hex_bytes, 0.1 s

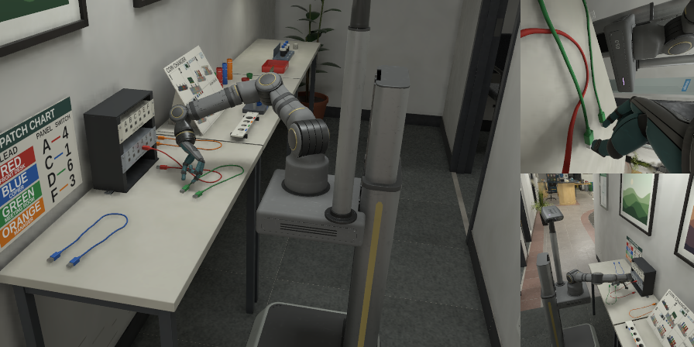R -216 760 1509, -30 80 -51, 86 0 -51, 14, tips 13 21 105, 13 59 105, 6 37 62. Base. Camera 797, 1 44 90, 100 -2 0

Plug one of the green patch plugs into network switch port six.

81480385E807807805D0E800800800800800800800800800800800800
